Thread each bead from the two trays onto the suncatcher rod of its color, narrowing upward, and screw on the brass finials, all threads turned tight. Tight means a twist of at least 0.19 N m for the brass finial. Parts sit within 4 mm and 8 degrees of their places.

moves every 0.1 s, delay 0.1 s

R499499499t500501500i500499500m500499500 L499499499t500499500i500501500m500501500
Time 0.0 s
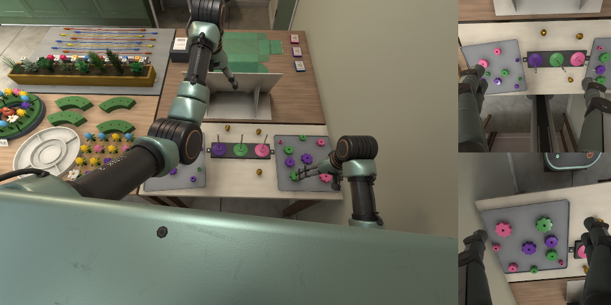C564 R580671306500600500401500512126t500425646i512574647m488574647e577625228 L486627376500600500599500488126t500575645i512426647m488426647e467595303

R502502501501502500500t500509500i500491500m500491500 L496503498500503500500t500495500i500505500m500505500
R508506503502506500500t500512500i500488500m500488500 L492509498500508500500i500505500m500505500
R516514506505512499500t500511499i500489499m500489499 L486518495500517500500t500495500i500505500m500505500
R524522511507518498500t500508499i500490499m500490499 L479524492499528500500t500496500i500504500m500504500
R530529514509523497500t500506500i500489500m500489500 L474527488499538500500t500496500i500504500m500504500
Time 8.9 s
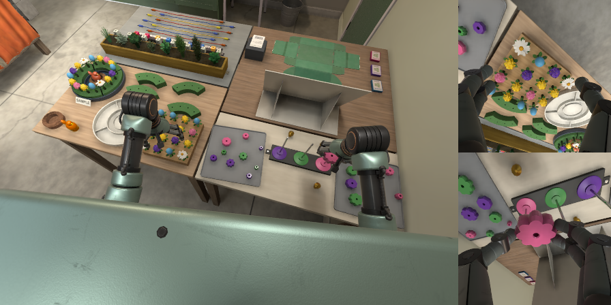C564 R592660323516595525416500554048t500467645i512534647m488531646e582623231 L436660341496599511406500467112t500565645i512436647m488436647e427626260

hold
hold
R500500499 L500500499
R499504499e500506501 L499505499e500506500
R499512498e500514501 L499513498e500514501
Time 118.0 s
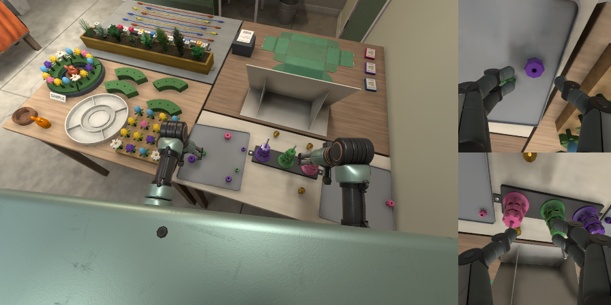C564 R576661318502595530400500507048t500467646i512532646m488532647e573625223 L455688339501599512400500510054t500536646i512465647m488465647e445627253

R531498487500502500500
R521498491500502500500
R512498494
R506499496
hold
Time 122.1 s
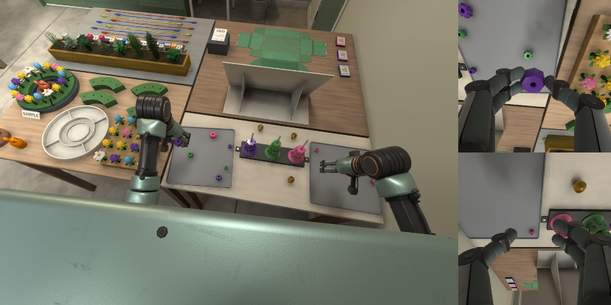C564 R591661311503595530401500511048t500467646i512532646m488532647e601612217 L449660340501599512401500511026t500522646i512479647m488478647e438627257

B489507427
B489507425
L499499498500501500500 B489507421
B489508419
L499499500500500500500 B488508419
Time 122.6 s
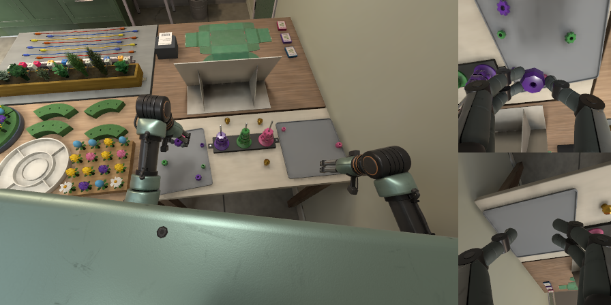C564 R591661311503595530401500511048t500467646i512532646m488532647e601612219 L449660340501599512401500512026t500522646i512479647m488478647e438627257

B489508421
B490507426
L499500499 B490507429
B491506436
B492505444
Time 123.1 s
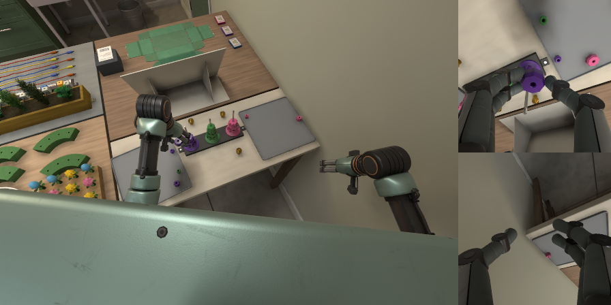C564 R591661311503595530401500511048t500467646i512532646m488532647e601612218 L448660340501599512401500512026t500522646i512479647m488478647e438627257

B493504451
B494504460
B496503470
B497502482
B499500493
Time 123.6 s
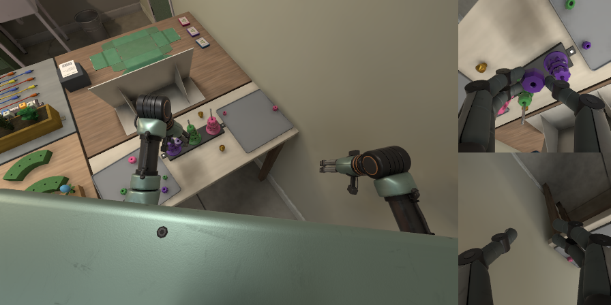C564 R591661311503595530401500511048t500467646i512532646m488532647e600612216 L449660341501599512401500512026t500522646i512479647m488478647e439627258

hold
hold
hold
hold
hold
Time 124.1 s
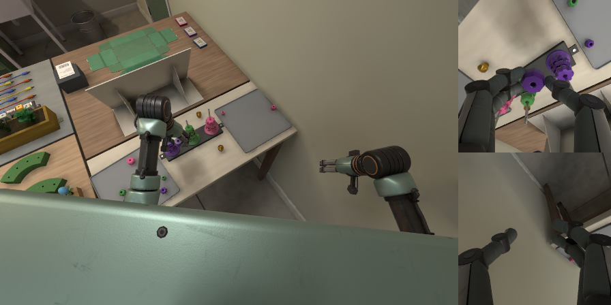C564 R591661311503595530401500511048t500467646i512532646m488532647e600612215 L448661340501599512401500512026t500522646i512479647m488478647e439627258

L494495502
L488490507
L478484512
R499499500 L472481515500501500500
L470485517
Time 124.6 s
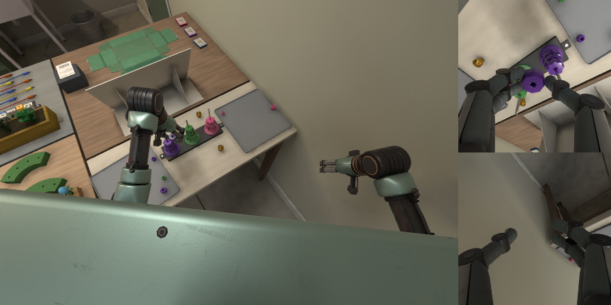C564 R591661311503595530401500511048t500467646i512532646m488532647e600612215 L442656344501599512401499512026t500522646i512479647m488478647e432626262

L473492515500501499500
L481498510500501499500
L487501506500501500500
L495501502
hold
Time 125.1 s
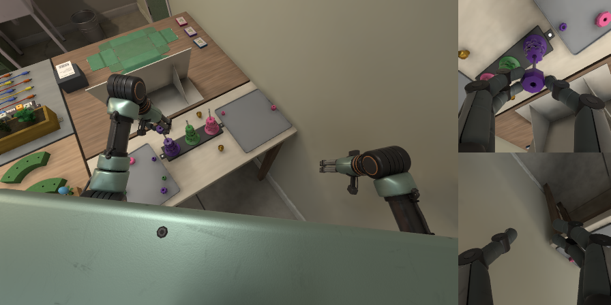C564 R591661311504595530401500511048t500467646i512532646m488532647e601612215 L432654351502599512401500514026t500522646i512479647m488478647e419622269

L500499499
hold
L499500499
L500501500
L500503500
L500505499
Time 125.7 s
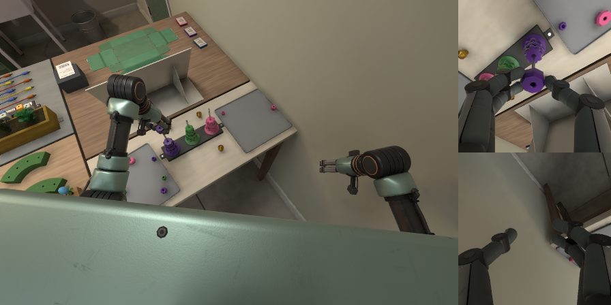C564 R591661311504595530401500511048t500467646i512532646m488532647e600612215 L432654351502599512401500514026t500522646i512479647m488478647e419622270

L500506499
L500507499
L500506499
L499504499
L499501499
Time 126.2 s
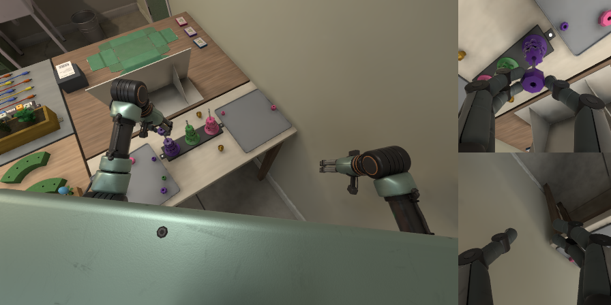C564 R591661311504595530401500511048t500467646i512532646m488532647e600612215 L432658351502599512401500514026t500522646i512479647m488478647e419622269

hold
hold
L500506499
L500514499
L500520499
L500523499
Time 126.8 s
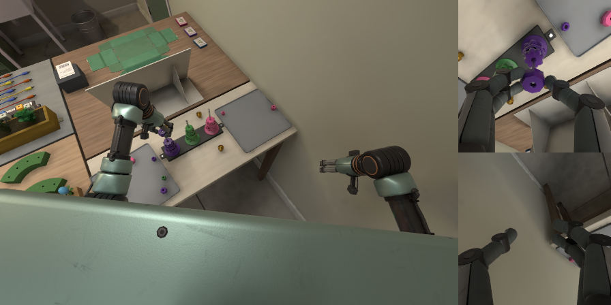C564 R591661311504595530401500511048t500467646i512532646m488532647e600612215 L432661351502599512401500514026t500522646i512479647m488478647e420622268

L500523499
L500522499
L499517499
L499511499
L500505499
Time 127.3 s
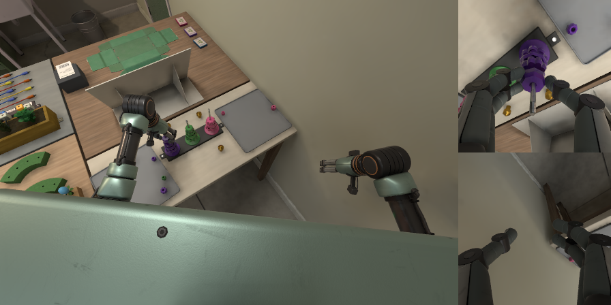C564 R591661311504595530401500511048t500467646i512532646m488532647e600612215 L432673351502599512401500514026t500522646i512479647m488478647e422624266

L500501499
hold
hold
Lt500492498i500507498m500507498
L500500499t500497499i500502499m500503499
Lt500501500i500499500m500499500
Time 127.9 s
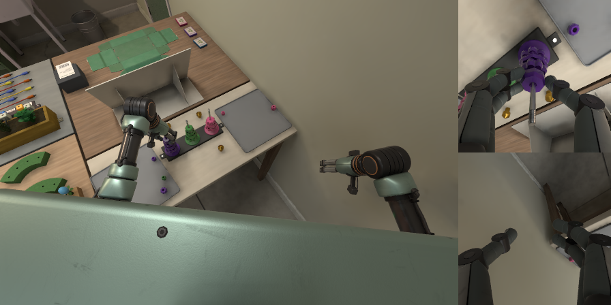C564 R591661311504595530401500511048t500467646i512532646m488532647e600612215 L432674351502599512401500514026t500522646i512479647m488478647e422624265

Lt500502500i500498500m500498500
L499498499t500503500i500497500m500497500
L499496498t500504500i500495500m500496500
L499490495t500511500i500488500m500489500
L498483490t500511500i500488500
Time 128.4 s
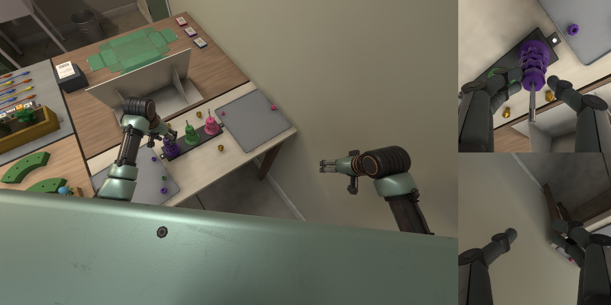C564 R591661311504595530401500511048t500467646i512532646m488532647e600612215 L432673351502599512401500514036t500527646i512475647m488473647e422624265

L491477482i500492500
L481476475
L467487473
L455502474
L448517480
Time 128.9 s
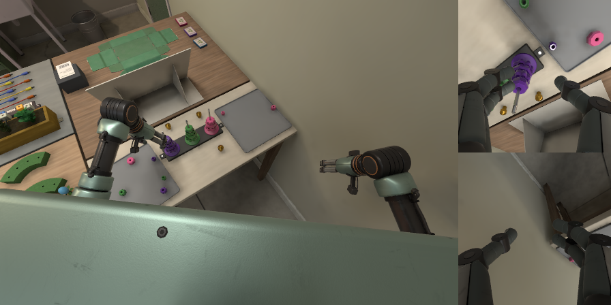C564 R591661311503595530401500511048t500467646i512532646m488532647e600612215 L421665340501599512401500514054t500536646i512465647m488465647e408621257

L445526487
L449532494
L453534499
L463531501
L470526502
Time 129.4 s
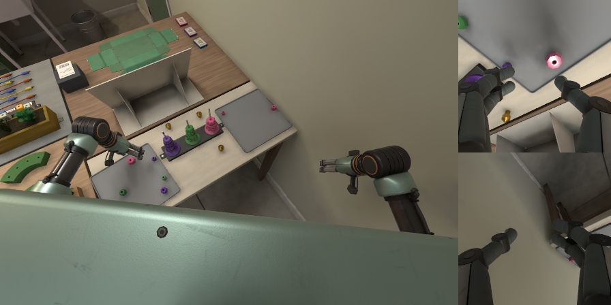C564 R591661311504595530401500511048t500467646i512532646m488532647e601613215 L395681336502599512401500514054t500537646i512465647m488465647e388609251

L481519501
L489512499
L496505499
L499501499
hold
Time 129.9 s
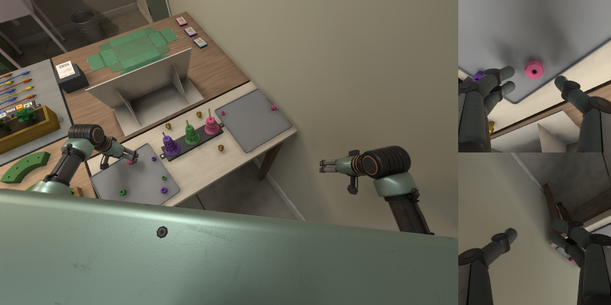C564 R591661311504595530401500511048t500467646i512532646m488532647e601612215 L387688337502599512401500514054t500537646i512465647m488465647e388610253

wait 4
L501498500
hold
L501499499
hold
hold
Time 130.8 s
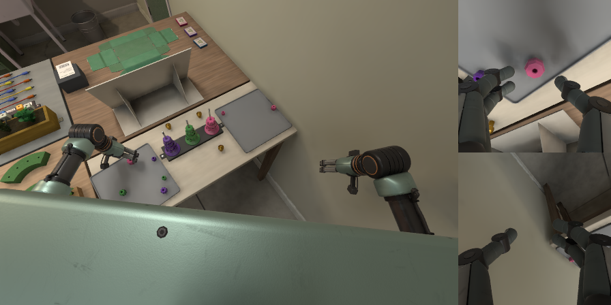C564 R591661311504595530401500511048t500467646i512532646m488532647e600612215 L387688337502599512401500514054t500537646i512465647m488465647e388610253

L500508499t500494500i500505500m500505500
L500517499
L500520499t500494500i500505500m500506500
L500516499t500494500i500506500m500506500
L499509499t500494500i500506500m500506500
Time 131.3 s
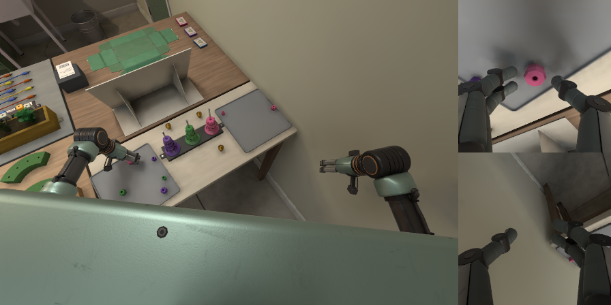C564 R591661311504595530401500511048t500467646i512532646m488532647e600612215 L387694337502599512401500514045t500531646i512469647m488469647e392612254

L500504499t500494500i500506500m500506500
Lt500494500i500506500m500506500
Lt500494500i500506500m500506500
Lt500494500i500506500m500506500
Lt500499499i500506499m500501499
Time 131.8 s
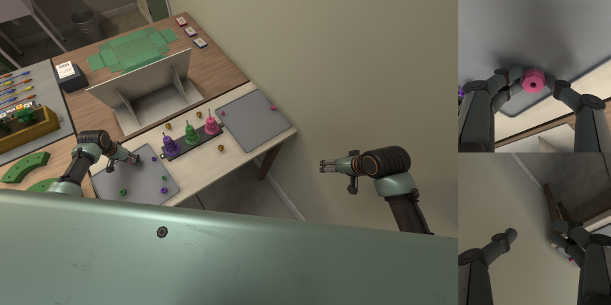C564 R591661311504595530401500511048t500467646i512532646m488532647e600612215 L387697337502599512401500514029t500523646i512478647m488477647e393613255

Lt500494498i500503499m500505498
L500497499t500490496i500505498m500508497
L500492499t500487496i500506498m500509498
L501486499
L507478501t500489497i500507498
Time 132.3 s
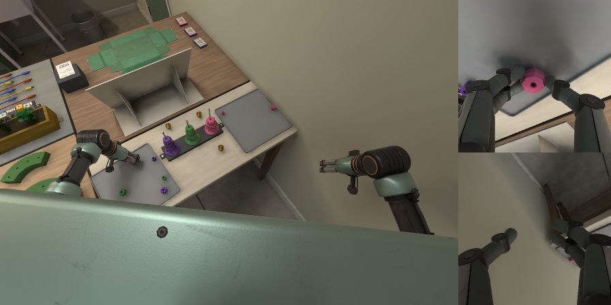C564 R591661311504595530401500511048t500467646i512532646m488532647e601612215 L387696337502599512401500514026t500522646i512480647m488478647e392613255

L515469504
L524460507m500510497
L531455509
L536453511t500488496i500508497m500511497
L538455512
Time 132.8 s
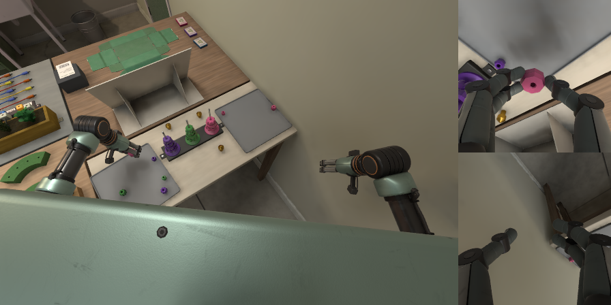C564 R591661311504595530401500511048t500467646i512532646m488532647e601612215 L397678340501599512401500514026t500521646i512479647m488477647e390611254

L541458514
L543460516m500510497
L546464518
L547468520501500500500
L548473522
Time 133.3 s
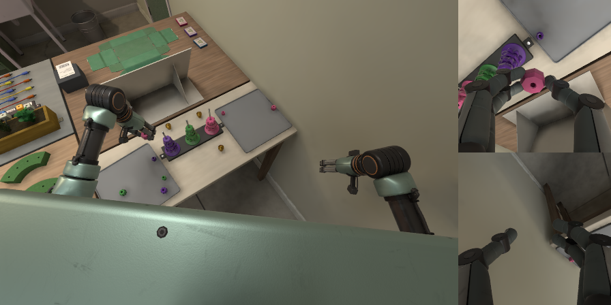C564 R591660311504595530401500511048t500467646i512532646m488532647e601612215 L419657348502599512401500514026t500521646i512480646m488478647e404618265

L550476524
L551482526
L552487528
L552493529499500500500
L551499530
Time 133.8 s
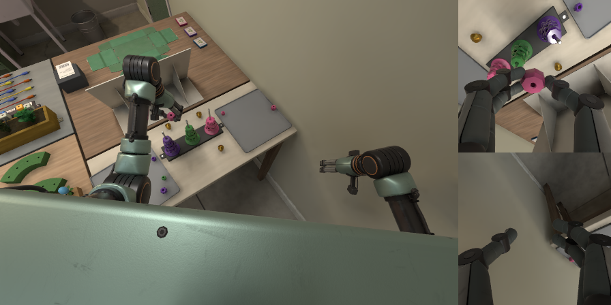C564 R591661311504595530401500511048t500467646i512532646m488532647e600612215 L446646361502599513401500514026t500521646i512480646m488478647e436619281

L548506528
L544511526
L536514521
L527514515500500500500
L518512509
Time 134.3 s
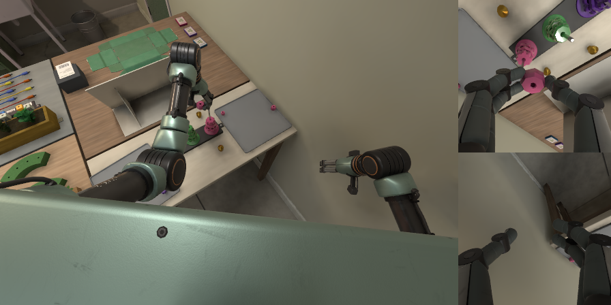C564 R591661311503595530401500511048t500467646i512532646m488532647e600612215 L471650376501599511401500514026t500521646i512480646m488478647e456610292

L510508505
L504504501
hold
hold
hold
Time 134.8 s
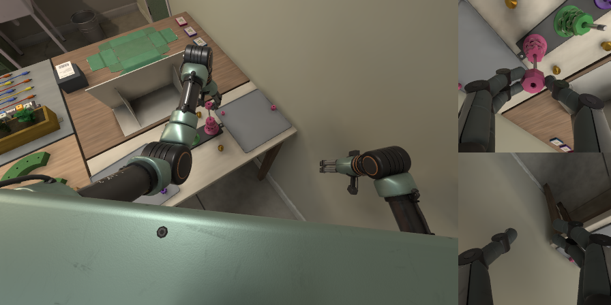C564 R591661311503595530401500511048t500467646i512532646m488532647e600612215 L477654379501599511401499514026t500521646i512480646m488478647e460607295

hold
hold
L497499499
hold
hold
hold
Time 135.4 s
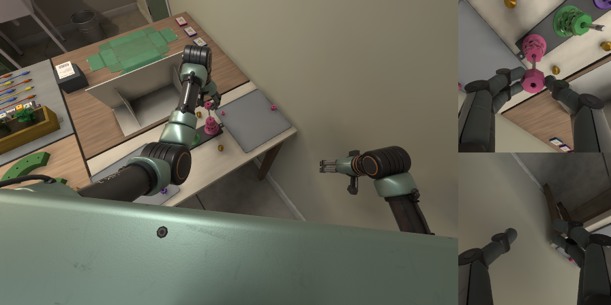C564 R591661311503595530401500511048t500467646i512532646m488532647e600612215 L476654379501599511401500514026t500521646i512480646m488478647e459607295

L499501499
L499503498
L499504498
L499505499
L499507499
L499507499
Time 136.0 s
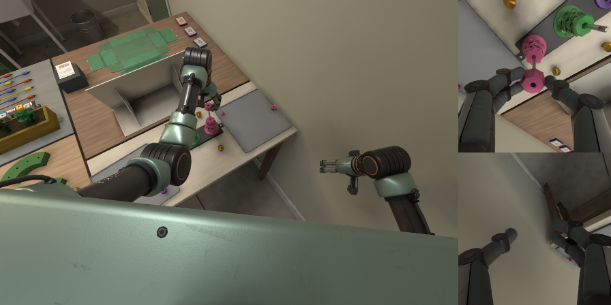C564 R591661311503595530401500511048t500467646i512532646m488532647e600612215 L476656379501599511401500514026t500521646i512480646m488478647e459607294

L499504499
hold
hold
hold
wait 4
L499506498
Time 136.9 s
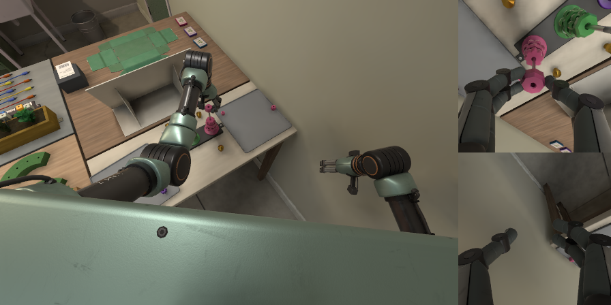C564 R591661311503595530401500511048t500467646i512532646m488532647e600612215 L476658379501599511401500514026t500521646i512480646m488478647e459608294

L499513498
L499520499
L499523499
L499523499
L499521499
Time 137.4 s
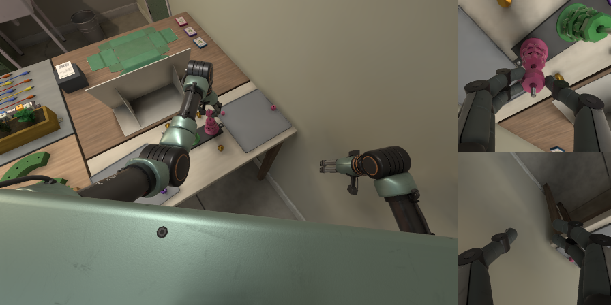C564 R591661311503595530401500511048t500467646i512532646m488532647e600612215 L476667378501599511401500514026t500521646i512480646m488478647e458608294

L499516499
L499511499
L499505499
hold
hold
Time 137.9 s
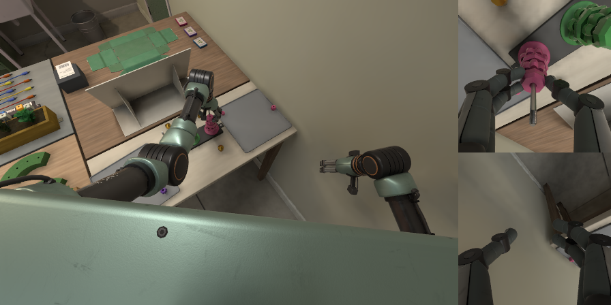C564 R591661311503595530401500511048t500467646i512532646m488532647e600612215 L476674378501599511401500514026t500521646i512480646m488478647e458608294

L499499499t500491497i500506498m500508497
L499500499t500497499i500502499m500503499
Lt500501500i500499500m500499500
Lt500502500i500498500m500498500
L500497499t500503500i500497500m500497500
L500495499t500504500i500496500m500496500
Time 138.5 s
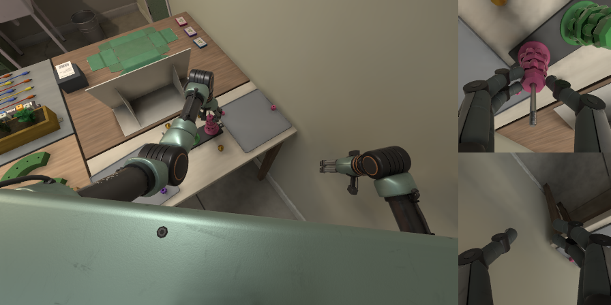C564 R591661311503595530401500511048t500467646i512532646m488532647e600612215 L476674378501599511401500514030t500524646i512478647m488476647e457608294

L500488496t500509500i500491500m500492500
L499480492m500494500
L496468486
L490459477499501500500
L478462466498500500500
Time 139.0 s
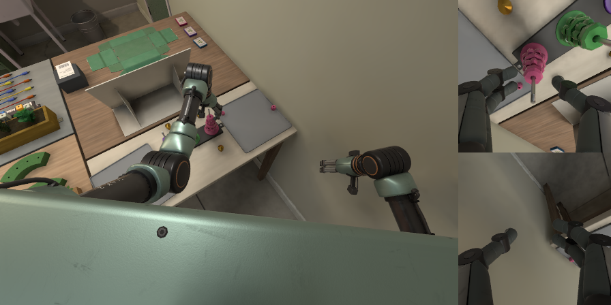C564 R591661311503595530401500511048t500467646i512532646m488532647e600612215 L476664374501599512401500514047t500533646i512469647m488468647e458611290

L467471457497500500500
L461487451497500500500
L458499449497500501500
L458510449
L461516449
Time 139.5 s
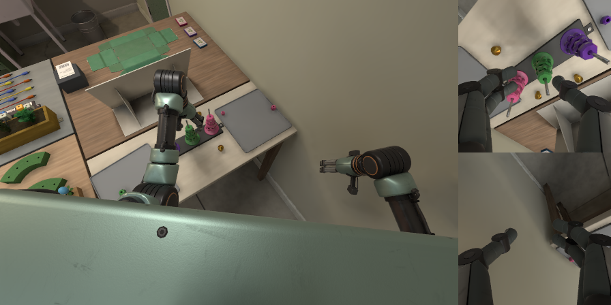C564 R591661311503595530401500511048t500467646i512532646m488532647e600612215 L457655351501600508401500514048t500533646i512468647m488468647e450622274

L463521448
L465524449500500500500
L468528449501500499500
L471532449502500499500
L474535450502500499500
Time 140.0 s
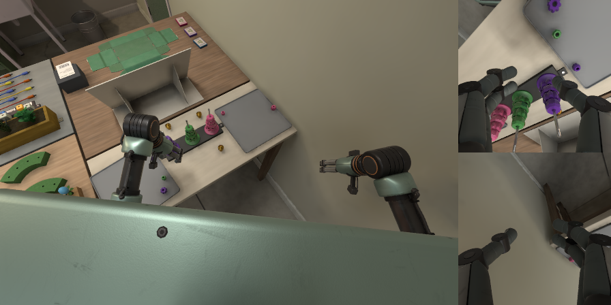C564 R591661311503595530401500511048t500467646i512532646m488532647e600612215 L439668324501600509401500514048t500533646i512468647m488468647e427627246

L478536455502500500500
L483534462502500500500
L488530472
L492522482
L495514490
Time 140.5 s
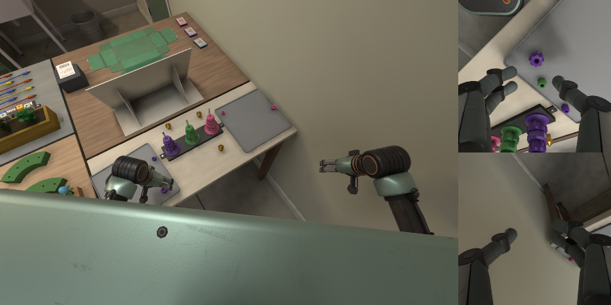C564 R591660312504595530401500511048t500467646i512532646m488532647e600613216 L429685305502599512401500514048t500533646i512468647m488468647e410619222

L497507495
L499502498
hold
hold
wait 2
L501499501
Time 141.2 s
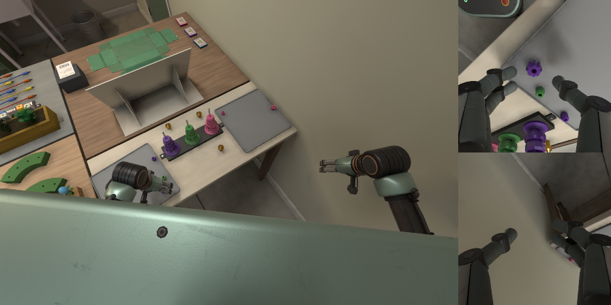C564 R591661311504595530401500511048t500467646i512532646m488532647e600613216 L428688303502599512401500514048t500533646i512468647m488468647e410618220

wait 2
L499500499
hold
L500501499t500495499i500504500m500505499
L500509499t500494499i500505500
L499517498t500494500i500505500m500505500
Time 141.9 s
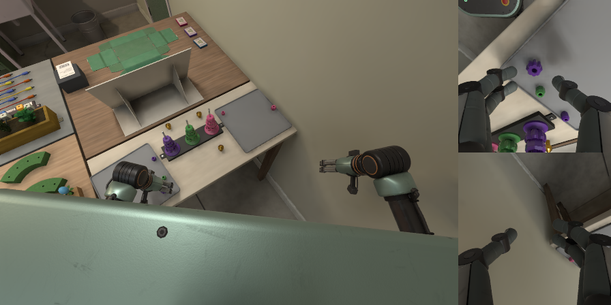C564 R591661311504595530401500511048t500467646i512532646m488532647e600613215 L429689303502599512401500514046t500532646i512469647m488469647e410618220

L499519498t500495500i500505500m500504500
L500516499t500495500i500505500m500504500
L500510500t500495500i500505500m500505500
L499504500501500500500t500495500i500505500m500505500
L499501499t500495500i500505500m500505500
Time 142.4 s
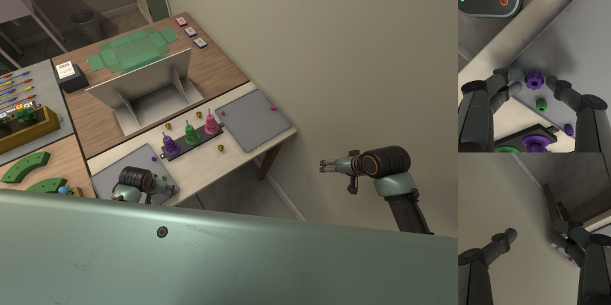C564 R591661311504595530401500511048t500467646i512532646m488532647e600613215 L429697303502599512401500514030t500523645i512477647m488476646e414620220

Lt500495500i500505500m500505500
Lt500495500i500505500m500505500
Lt500501500i500502500m500499500
Lt500496498i500503499m500503499
L500498500t500491497i500505498m500506498
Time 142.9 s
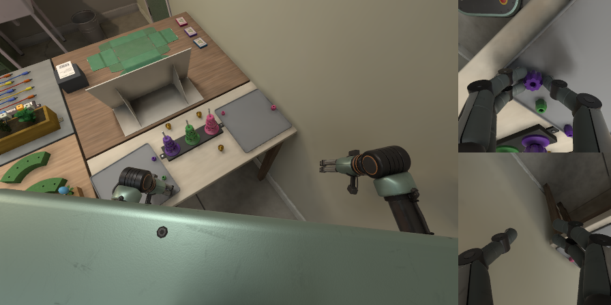C564 R591661311504595530401500511048t500467646i512532646m488532647e600613216 L428697303502599512401500514021t500520646i512482647m488480647e414619220

L500493499t500488495i500507497m500509497
L500486501t500492497i500505498m500506498
L500478507t500494498
L500470515
L501462523
